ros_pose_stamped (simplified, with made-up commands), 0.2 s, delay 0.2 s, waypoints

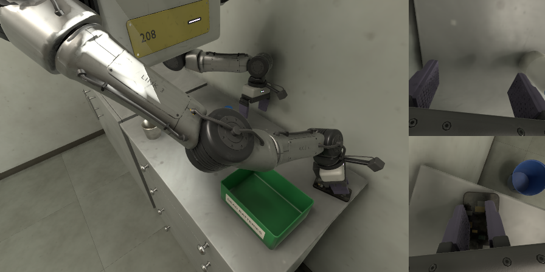R 486 231 28, 49 20 -85, 39 -92 0, 24. L 117 298 80, 8 -16 -98, -15 -98 15, 94. Base. Camera 497 -292 591, -55 48 -68, 69 72 -5
right_pose: {position: {x: 0.4860, y: 0.2313, z: 0.0280}, orientation: {x: -0.943, y: -0.191, z: -0.269, w: 0.053}}
right_gripper: {position: 0.0240}
left_pose: {position: {x: 0.1165, y: 0.2982, z: 0.0797}, orientation: {x: 0.993, y: -0.070, z: 0.045, w: 0.079}}
left_gripper: {position: 0.0940}
base: {forward: 0.0000, left: 0.0000, turn_left: 0.000}

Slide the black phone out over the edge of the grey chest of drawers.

right_pose: {position: {x: 0.4364, y: 0.2374, z: 0.0280}, orientation: {x: -0.943, y: -0.190, z: -0.268, w: 0.052}}
right_gripper: {position: 0.0241}
left_pose: {position: {x: 0.1166, y: 0.2976, z: 0.0796}, orientation: {x: 0.993, y: -0.070, z: 0.047, w: 0.078}}
base: {forward: -0.0003, left: 0.0001, turn_left: 0.000}
